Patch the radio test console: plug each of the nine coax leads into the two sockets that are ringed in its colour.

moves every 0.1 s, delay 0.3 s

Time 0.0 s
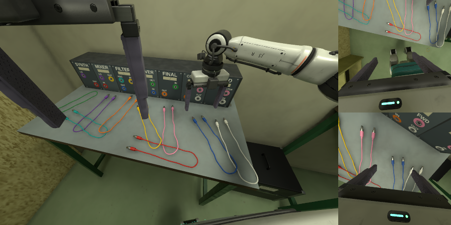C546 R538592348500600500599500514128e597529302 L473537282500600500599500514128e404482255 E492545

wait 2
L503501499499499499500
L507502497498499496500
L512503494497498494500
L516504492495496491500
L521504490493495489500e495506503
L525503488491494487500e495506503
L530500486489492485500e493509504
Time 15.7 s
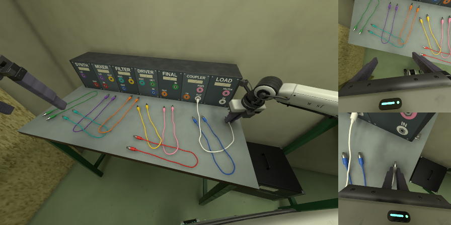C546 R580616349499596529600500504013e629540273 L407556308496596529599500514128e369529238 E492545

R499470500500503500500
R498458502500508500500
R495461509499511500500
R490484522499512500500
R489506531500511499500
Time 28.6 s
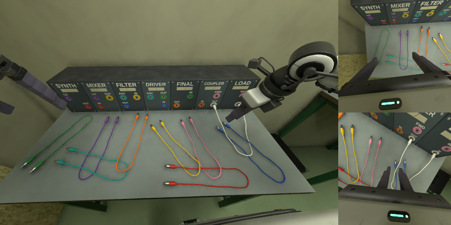C546 R566588329488595527592500540030e633535265 L407556308496596529599500514128e369529238 E492545

R510502510
R519507520500499500500
R523519524
R523529524500499500500
R517533517
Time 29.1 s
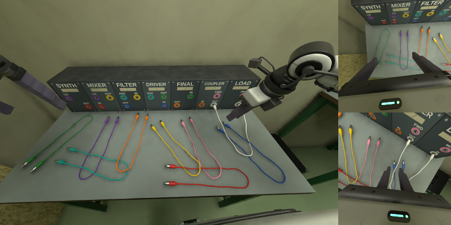C546 R568589332488595527592500540030e633535265 L407556308496596529599500514128e369529238 E492545

R509532509500499499500
R503525504
R501517501
R500509500
hold
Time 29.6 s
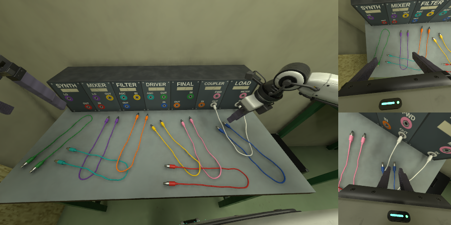C546 R577604341488596526591500542030e633538265 L407556308496596529599500514128e369529238 E492545

hold
R500500500
R500502500
R500511500
R500520500500499501500
R500520500
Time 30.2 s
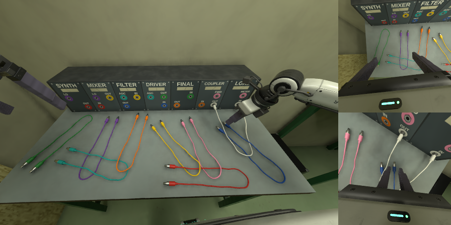C546 R577608341488596526591500542030e633539265 L407556308496596529599500514128e369529238 E492545

R500515499
R500508500
hold
hold
hold
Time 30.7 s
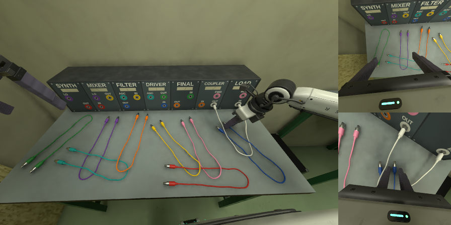C546 R577616341487596526590501543030e633541266 L407556308496596529599500514128e369529238 E492545

R499499500500500500470
hold
R500500500
hold
hold
hold
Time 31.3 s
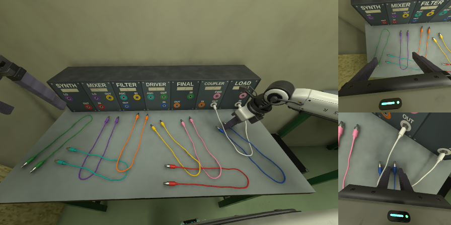C546 R577616341487596526590501543026e633541266 L407556308496596529599500514128e369529238 E492545

R500493500500501500500
R500481500500502500500
R498467500500506500500
R495456501500513499500
R492452502500518499500e494488513 Le500500500
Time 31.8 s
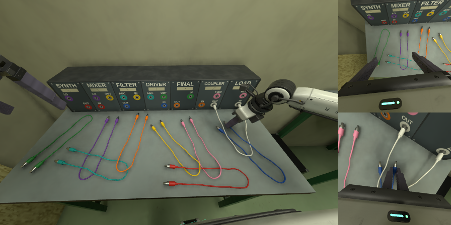C546 R577614341487596526591501542013e633541265 L407556308496596529599500514128e369529238 E492545

R487452502500519500500e491485517
R481454503500519500500
R475457503499520500500
R469463504499520500500
R462470504500520500500
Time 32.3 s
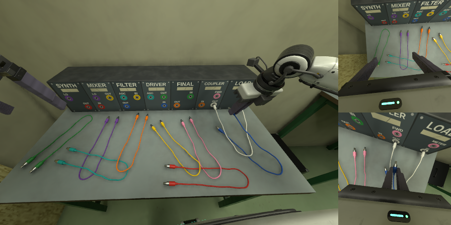C546 R572590342496595530599500514013e631535270 L407556308496596529599500514128e369529238 E492545

R458477505501519500500
R455484505500519500500
R459491504500517501500
R466496503501514501500
R478499502501509501500
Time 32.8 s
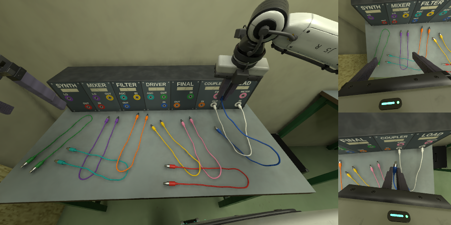C546 R552572344507596529597499477013e615527289 L407556308496596529599500514128e369529238 E492545

R491500501
hold
hold
hold
R499500500
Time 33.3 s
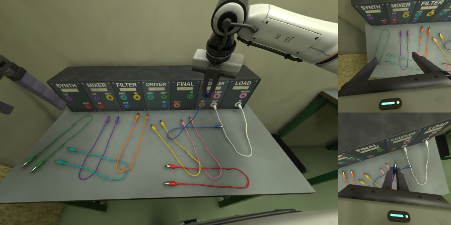C546 R540570345511595527592501460013e600523300 L407556308496596529599500514128e369529238 E492545

R499501500
hold
hold
hold
B500500504
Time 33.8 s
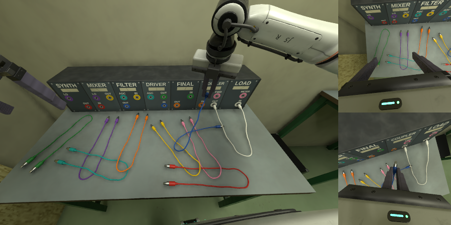C546 R539571345511596527592501460013e600523300 L407556308496596529599500514128e369529238 E492545

B500500515
B500500530
L498500499 B500500544
R498499500 B500500556
B500500564
L500500499 B500500568
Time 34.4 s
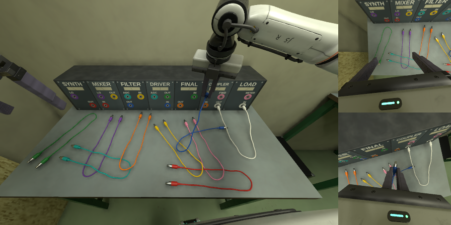C546 R539571345511596527592501460013e600523300 L407556308496596529599500514128e368529238 E492545

B500500568
B500500564
B500500557
R500500500500500500500 B500500546
B500500533
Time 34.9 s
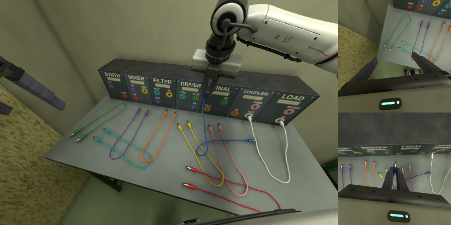C546 R539571345511596527592500460013e599523300 L407556308496596529599500514128e368529237 E492545

R501500500 L501500501 B500500517
R502501500
R502501500 L501500501
hold
L500500500
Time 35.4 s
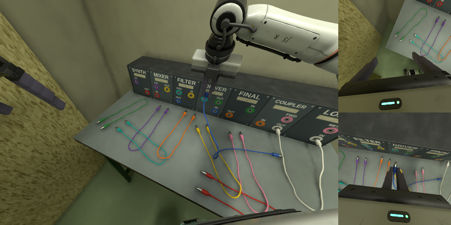C546 R539571345512596527592500460013e599523300 L407556308496596529599499514128e369529238 E492545

hold
hold
R485502503
R469504506
R458506508
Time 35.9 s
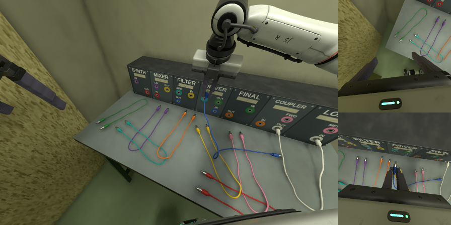C546 R539571345511596527592500460013e600523300 L407556308496596529599500514128e369529238 E492545

R453508510
R451510510
R452513511
R454519511
R459525511
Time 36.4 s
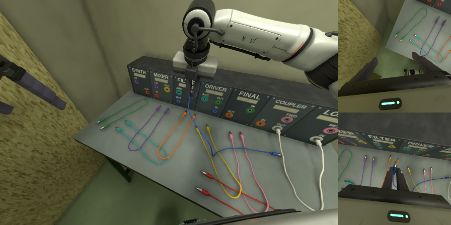C546 R522573348512596527592500460013e584523306 L407556308496596529599500514128e369529238 E492545

R477534511
R496543511
R509545516
R516541522
R516531525
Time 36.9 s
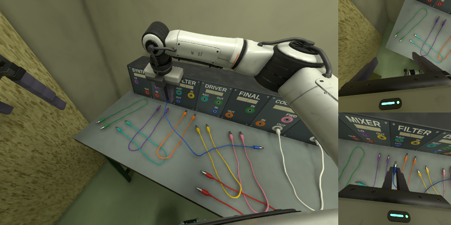C546 R501586354512596527592499460013e563528310 L407556308496596529599500514128e369529238 E492545

R513522524500500500500
R510514519
R507509514
R504504508
hold
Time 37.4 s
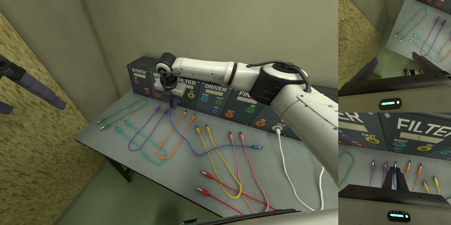C546 R507606366512596527592500460013e565538311 L407556308496596529599500514128e369529238 E492545

hold
hold
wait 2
R503500507
R506500515
R506500517
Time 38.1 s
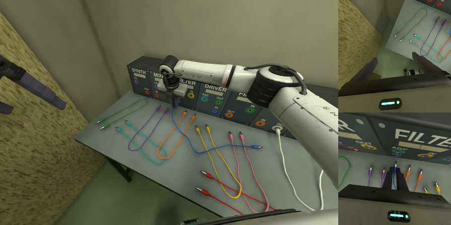C546 R509608369512596527592500460013e564539311 L407556308496596529599500514128e369529238 E492545

R506500515
R507500515
R508500518
R508500517
R506500513
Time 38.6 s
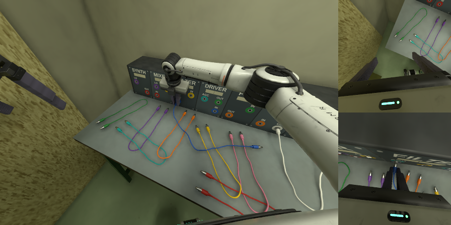C546 R511608375512596526592500460013e562539311 L407556308496596529599500514128e369529238 E492545

R503500506
R500499499
R499499498
R499499498
hold
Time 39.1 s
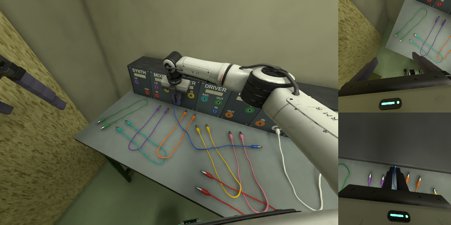C546 R512608377511596524592499460013e561540311 L407556308496596529599500514128e369529238 E492545

hold
R499499498500500500517
hold
hold
hold
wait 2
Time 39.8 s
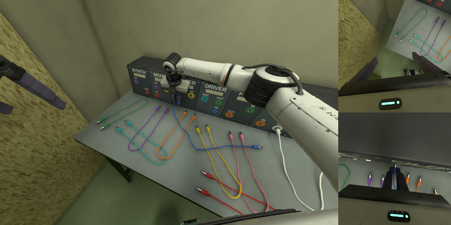C546 R512608377512596527592500460013e562539311 L407556308496596529599500514128e369529238 E492545

R500499499
R501488495500501500500
R503477488500503500500
R512470479500508500500
R523469471500513500500
R533474468499516500500
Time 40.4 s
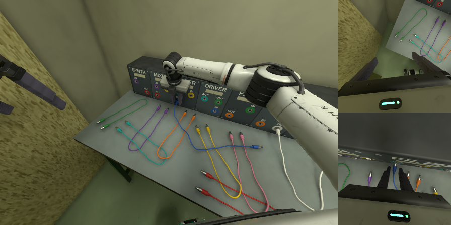C546 R512606375512596527591500459030e563538311 L407556308496596529599500514128e369529238 E492545

R539481466499517500500
R542487466499517500500
R544490467499517500500
R546494468499517499500
R546497468499517499500
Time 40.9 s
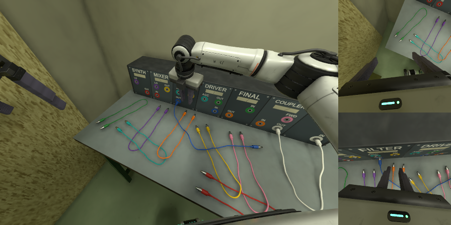C546 R526591360517595524579501439030e580531309 L407556308496596529599500514128e369529238 E492545

R546498468499517500500e538491478
R547500468499518500500e538491475
R547502468499518500500e535499474
R547504469498517500500
R546505469499517500500
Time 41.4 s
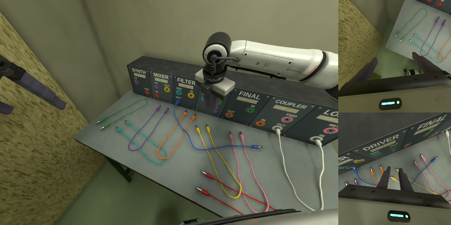C546 R553588341524596517554502416030e607528296 L407556308496596529599500514128e369529238 E492545

R545507469499517499500
R545512470499516499500
R543517471499516500500
R539524473499517500500
R533531477499516499500
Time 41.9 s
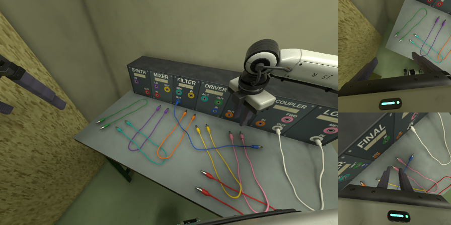C546 R578591324528596508524501403030e625532278 L407556308496596529599500514128e369529238 E492545

R521533485499513499500
R510530493500509500500
R504526498500505500500
R501522499
R500518500
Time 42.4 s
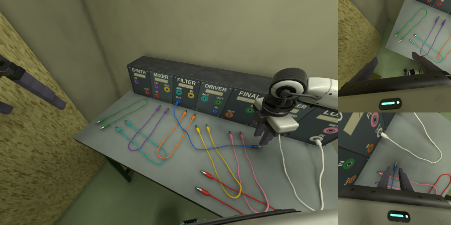C546 R595604312529596499497500400030e633537265 L407556308496596529599500514128e368529238 E492545

R500514500
R499507500
hold
hold
hold
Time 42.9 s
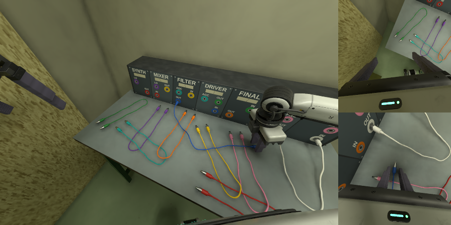C546 R596616312529596497493500400030e633539265 L407556308496596529599500514128e369529238 E492545

hold
R500500500500500500470
hold
hold
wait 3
R500498500
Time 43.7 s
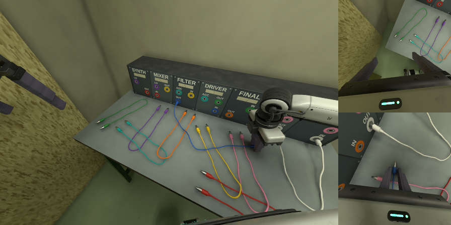C546 R596616312529596498493500400013e633539265 L407556308496596529599500514128e369529238 E492545

R500487501500498500500
R498473502500495500500
R492461504500487500500e499490500
R485454507500478500500e497488505
R473459512500473500500e492489516
R462470516500473499500e485487528
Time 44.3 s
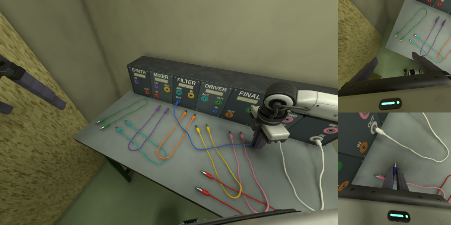C546 R596610312529596499497500400013e633538265 L407556308496596529599500514128e369529238 E492545

R454485520500473499500e480489535
R451498522499473500500
R452508525499473501500
R455514529500473501500
R464520535501473501500
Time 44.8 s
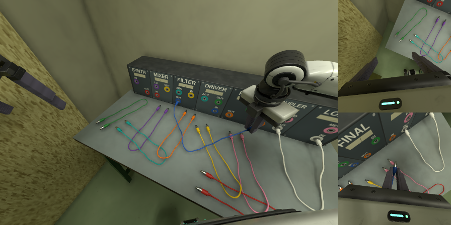C546 R579592319527595513544500410013e627531275 L407556308496596529599500514128e369529238 E492545

R475524539501473501500
R488524537501476501500
R499521532501481501500
R504516524501489501500
R506512516
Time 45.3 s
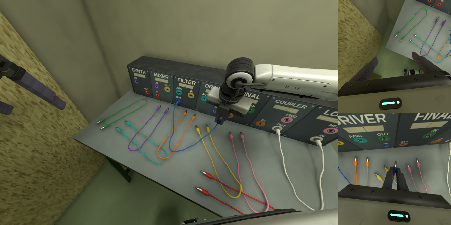C546 R556602338516596524585499448013e614535291 L407556308496596529599500514128e369529238 E492545

R504506508
R502502503
hold
hold
hold
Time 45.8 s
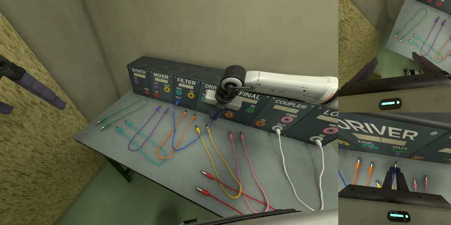C546 R557608348511596526592500460013e614537291 L407556308496596529599500514128e369529238 E492545

hold
R500499499
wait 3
R504500508
R507500516500499500500
R507500517e496497503
